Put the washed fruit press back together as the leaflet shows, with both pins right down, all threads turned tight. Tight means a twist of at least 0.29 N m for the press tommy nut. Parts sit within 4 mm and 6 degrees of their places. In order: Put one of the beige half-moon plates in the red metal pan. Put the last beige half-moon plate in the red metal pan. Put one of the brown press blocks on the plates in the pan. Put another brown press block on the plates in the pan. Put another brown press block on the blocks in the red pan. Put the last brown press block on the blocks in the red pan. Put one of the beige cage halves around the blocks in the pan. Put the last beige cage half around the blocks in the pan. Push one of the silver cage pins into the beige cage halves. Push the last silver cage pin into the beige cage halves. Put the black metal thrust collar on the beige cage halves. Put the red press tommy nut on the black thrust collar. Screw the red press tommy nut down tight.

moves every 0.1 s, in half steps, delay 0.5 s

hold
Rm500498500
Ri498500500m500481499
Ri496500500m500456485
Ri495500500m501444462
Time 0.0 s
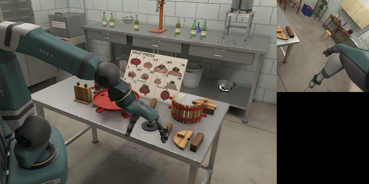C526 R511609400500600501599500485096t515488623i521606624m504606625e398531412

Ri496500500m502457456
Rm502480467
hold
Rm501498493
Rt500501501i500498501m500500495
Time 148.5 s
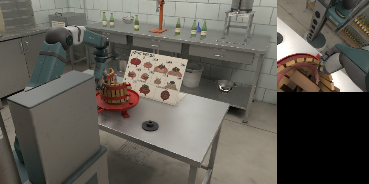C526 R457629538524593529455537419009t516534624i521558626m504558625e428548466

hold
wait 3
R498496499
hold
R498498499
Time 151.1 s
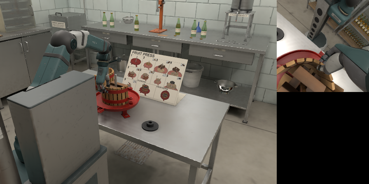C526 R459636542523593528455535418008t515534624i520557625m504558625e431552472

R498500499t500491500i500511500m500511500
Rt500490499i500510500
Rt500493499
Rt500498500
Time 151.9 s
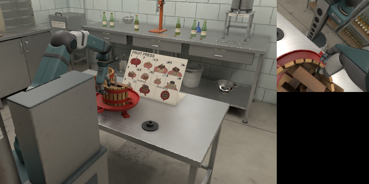C526 R459637542523593528455535418030t515524624i521568625m504569625e431552472

R500478500
R500474500
R500472500
R500470500
R496466498500504500500
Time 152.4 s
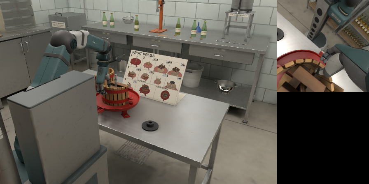C526 R459636542523593528455535418032t515523624i521570625m504570625e431552471

R487462494499508497500
R468462488499520491500
R448468480499536487500
R431468473499548482500
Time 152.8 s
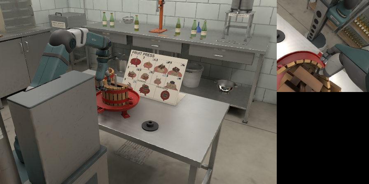C526 R459630542523593528455535418031t515524624i521570625m504570625e430551470

R420464468501556478500
R417462466501560478500
R417462464501562478500
R419462465502562479500
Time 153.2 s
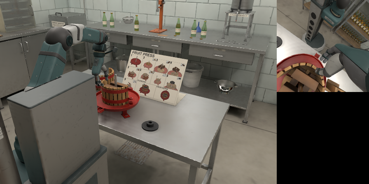C526 R455622540530592524447537424031t515524624i521570625m504570625e428548468

R421462466503562482500
R423464467503564482500
R425464468505564483500
R425462468504564485500
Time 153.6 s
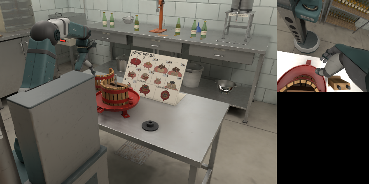C526 R437614532551586507427548451031t515524624i521570625m504570625e419541460

R425462466504564485500
R431466468506560487500
R439468474507554490500
R450472479506546492500
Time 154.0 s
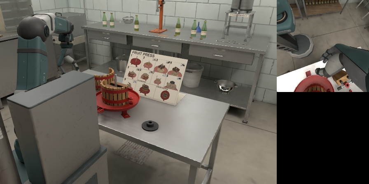C526 R419605524560578482420560491031t515524624i521570625m504570625e412537452

R460478481503538493500
R475486487502526496500
R491494496
R500500500500502500500
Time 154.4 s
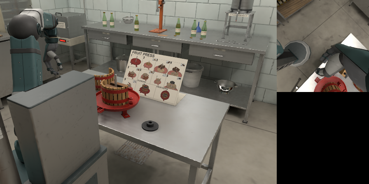C526 R402597516554573458432567528031t515524624i521570625m504570625e408534445

hold
hold
hold
hold
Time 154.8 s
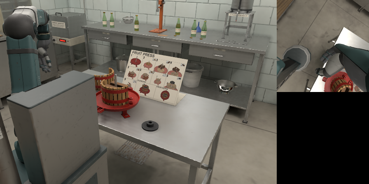C526 R394593512546572448444569545031t515524624i521570625m504570625e407533442

R502500501
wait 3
B501500498
B503500492
B506500483
B509500474
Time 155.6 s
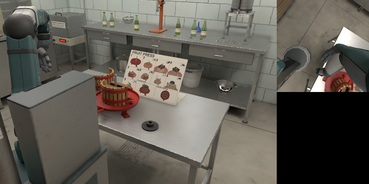C526 R394593512546572448444569545031t515524624i521570625m504570625e407533442

B513500465
R502500501 B516499457
B518499449
B520499443
B523499438
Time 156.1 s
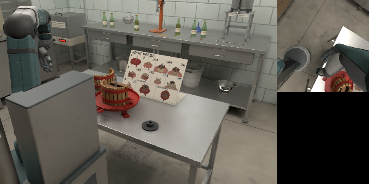C526 R395593513545572447445569547031t515524624i521570625m504570625e406533443

B525498432
B526498427
R502500501 B527498425
B529498423
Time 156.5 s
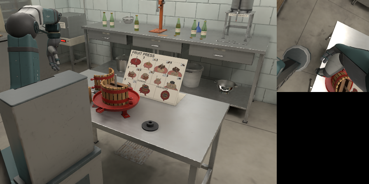C526 R404593520538572441451569553031t515524624i521570625m504570625e406533448

B530498420
B530498419
B529498420
R501500498 B528497421
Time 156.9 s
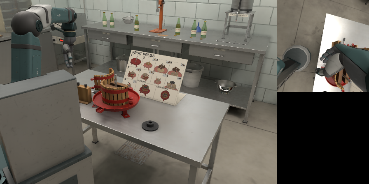C526 R418593528525572435463569562031t515524624i521570625m504570625e406533458

B527498424
B526498430
B525498433
B523498437
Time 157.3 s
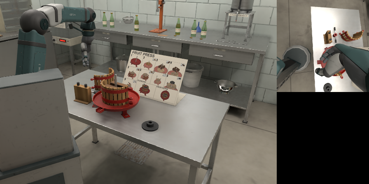C526 R437593534508572431479569569031t515524624i521570625m504570625e408533469

B521498444
B518498451
R499500502 B516499459
B513499466
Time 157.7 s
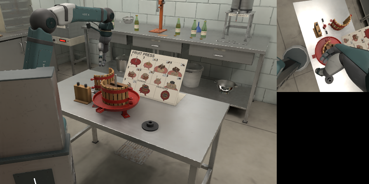C526 R457593535492572431496569572031t515524624i521570625m504570625e413533478

B509499474
R498500499 B506499482
B503499490
hold
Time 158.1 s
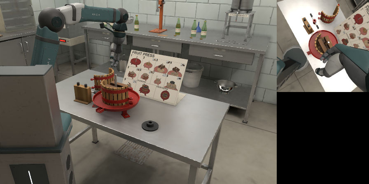C526 R471593532479572433509569572031t515524624i521570625m504570625e418533485

hold
hold
R499500502
hold
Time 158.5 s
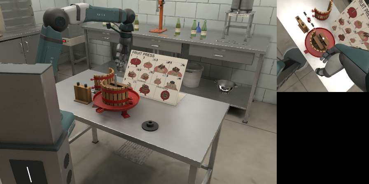C526 R478593531474572435515569571031t515524624i521570625m504570625e421533488

hold
R498502504500502500500 B500500500
R495508522499510497500
R493516543497520497500
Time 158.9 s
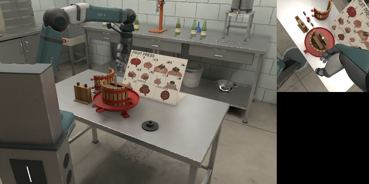C526 R478593531474572435515569571031t515524624i521570625m504570625e421533488

R488522562498530495500
R485528576497538492500
R481532585498544490500
R482536592498548490500
R481538594499552491500
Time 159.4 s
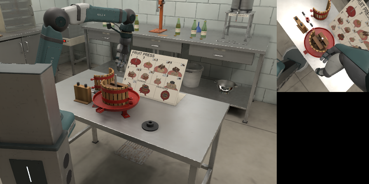C526 R477594533472572436518569570031t515524624i521570625m504570625e421533489

R481536594499552491500
R480536592499552491500
R479536593501554492500
R479536593501554492500
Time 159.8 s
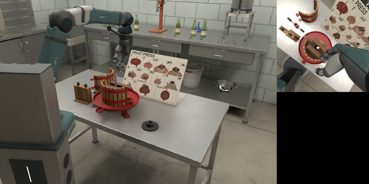C526 R474600549459572444540569560031t515524624i521570625m504570625e424536496

R478536593501554494500
R478536593502554494500
R478536593503556493500
R478536593502556494500
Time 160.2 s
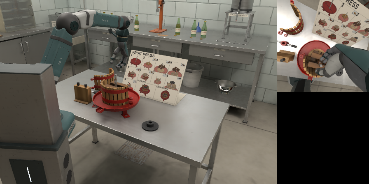C526 R469608571445574462564567538031t515524624i521570625m504570625e427541506

R476538592504554495500
R477542590504554495500
R478540582503550497500
R482540568503542497500
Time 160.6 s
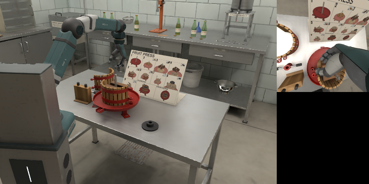C526 R463616593438577486577563509031t515524624i521570625m504570625e428548518

R486540553503532497500
R490532533503520499500
R496524515503510499500
R499514506
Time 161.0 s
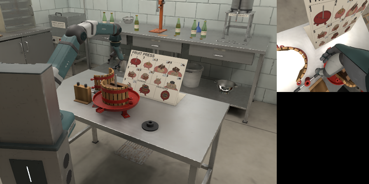C526 R458625614441580514577561478031t515524624i521570625m504570625e428559530

R499506502500502500500
R500504500
hold
hold
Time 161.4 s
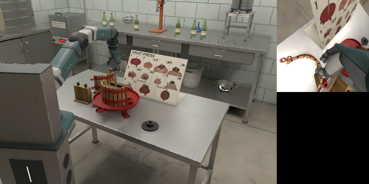C526 R455633627447580529570560461031t515524624i521570625m504570625e427568538

hold
R500514500
R502528501
R502540501
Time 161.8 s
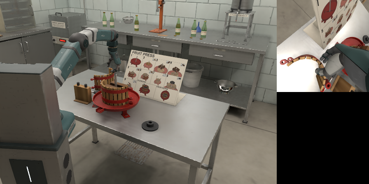C526 R455635628448580530569560460031t515524624i521570625m504570625e427569538

R500548500
R500546500
R502538501
R503526499
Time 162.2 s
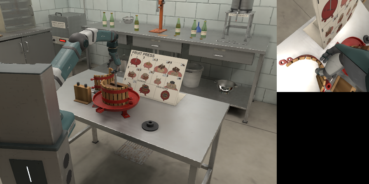C526 R455637628448580530569560460031t515524624i521570625m504570625e427569538

R501516498
hold
R500502500
hold
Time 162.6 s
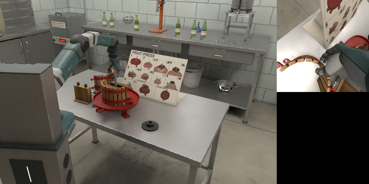C526 R455647628448580530569560460031t515524624i521570625m504570625e428571540

hold
hold
Rt500505500i501496500m500495500
hold
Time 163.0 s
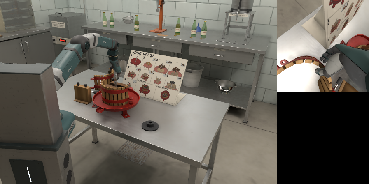C526 R456650628448580530569560460031t515524624i521570625m504570625e428572540

Rt500505500i500496500m500495500
Rt500499500i500496500m500495500
Rt500499500i500496500m500495500
Ri500496500m500495500
Ri500495500m500495500
Ri500496500m500500499
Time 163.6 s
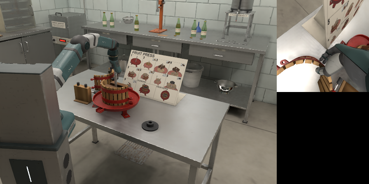C526 R456650628448580530569560460024t515527624i521566625m504566625e428572540

Ri500495500
Rt500503500i500499500m500498499
Rt500508499i500497499m500496500
Rt501514497i499494498m501494499
Rt501517495i499491496m501494498
